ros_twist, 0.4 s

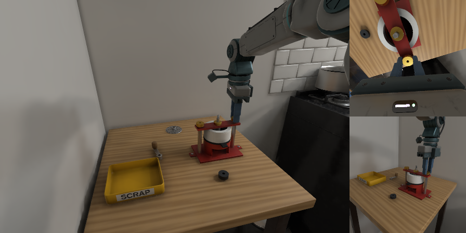R 655 -170 135, 0 -1 -100, 97 -26 0, 25. Camera 123 159 407, 90 -18 -41, -22 -98 -4

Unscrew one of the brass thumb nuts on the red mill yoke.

twist: {linear: {x: 0.001, y: -0.002, z: 0.000}, angular: {x: 0.01, y: 0.01, z: 2.14}}
gripper: {position: 0.017}
